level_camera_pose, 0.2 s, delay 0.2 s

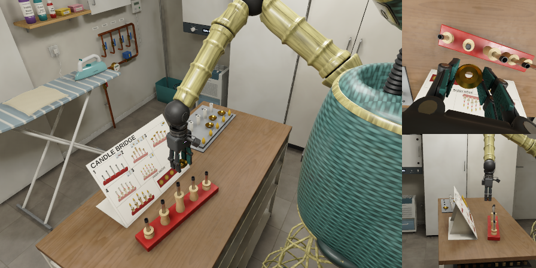R -86 729 791, 0 100 1, -68 1 -74, 47. Base. Camera 947, -1 60 80, 100 1 0
R479682448500600501432501426047 B500500500

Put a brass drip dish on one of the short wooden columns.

R468682425500600501432500427038
